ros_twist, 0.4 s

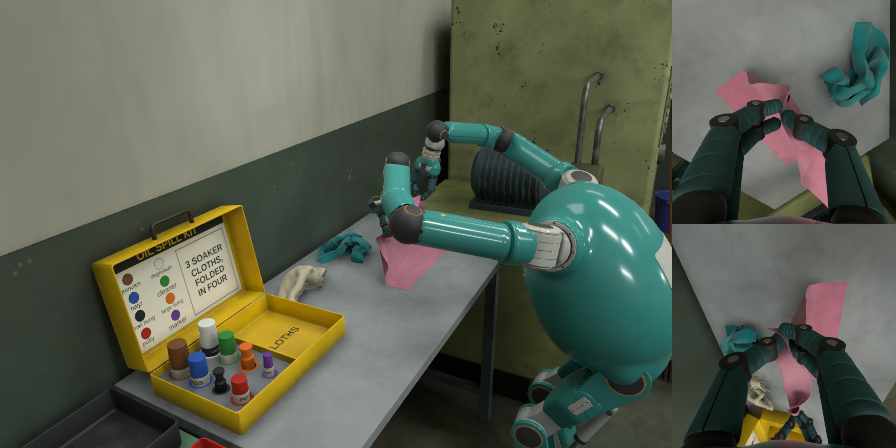R 558 -95 1048, 25 5 -97, -97 1 -25, 0, tips 0 -4 146, 12 3 147, -12 4 146. L 552 152 1013, 24 -10 -97, 83 -49 26, 0, tips 0 5 141, 12 -10 145, -12 -10 145. Base. Camera -196 1475 1643, 54 -76 -37, -83 -56 -6

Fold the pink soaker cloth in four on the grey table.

right_twist: {linear: {x: 0.072, y: 0.004, z: -0.072}, angular: {x: 0.00, y: 0.00, z: 0.00}}
right_gripper: {position: 0.000}
right_thumb: {thumb_x: 0.000, thumb_y: 0.000, thumb_z: 0.000}
right_index: {index_x: 0.000, index_y: 0.000, index_z: 0.000}
right_middle: {middle_x: 0.000, middle_y: 0.000, middle_z: 0.000}
left_twist: {linear: {x: 0.074, y: 0.003, z: -0.071}, angular: {x: 0.00, y: 0.00, z: 0.00}}
left_gripper: {position: 0.000}
left_thumb: {thumb_x: 0.000, thumb_y: 0.000, thumb_z: 0.000}
left_index: {index_x: 0.000, index_y: 0.000, index_z: 0.000}
left_middle: {middle_x: 0.000, middle_y: 0.000, middle_z: 0.000}
cmd_vel: {linear: {x: 0.000, y: 0.000}, angular: {z: 0.000}}
